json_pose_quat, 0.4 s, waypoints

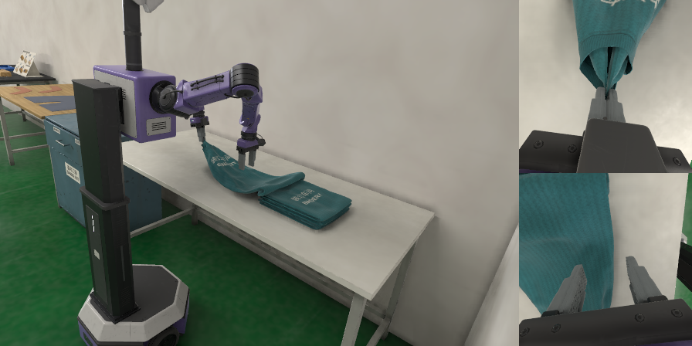R 371 -344 158, 1 0 -100, -100 -4 -1, 56. L 495 106 136, 0 -26 -97, -100 -3 1, 4. Base. Camera -669 -1258 696, 72 58 -38, 65 -75 9
{"right": {"position": [0.371, -0.344, 0.158], "rotation": [0.001, -0.720, 0.694, -0.003], "gripper": 0.056}, "left": {"position": [0.495, 0.106, 0.136], "rotation": [0.096, 0.712, -0.690, 0.090], "gripper": 0.004}, "base": [0.000, 0.000, 0.000]}

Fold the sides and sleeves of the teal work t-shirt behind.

{"right": {"rotation": [0.000, -0.717, 0.697, -0.003]}, "left": {"position": [0.494, 0.178, 0.128], "rotation": [0.092, 0.711, -0.691, 0.086]}, "base": [0.000, 0.000, 0.001]}
